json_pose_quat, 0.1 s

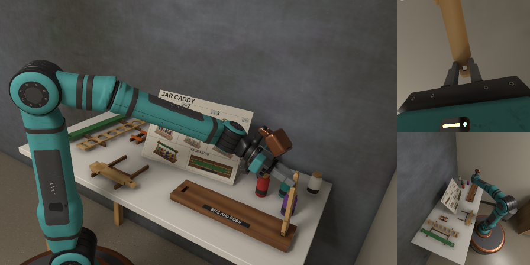R 402 -570 221, 5 -95 -31, 100 5 0, 23. Camera -428 -718 735, 78 45 -44, 54 -84 10
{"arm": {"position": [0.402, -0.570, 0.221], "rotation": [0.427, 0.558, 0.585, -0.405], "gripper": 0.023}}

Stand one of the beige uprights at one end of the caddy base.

{"arm": {"position": [0.402, -0.572, 0.220], "gripper": 0.000}}
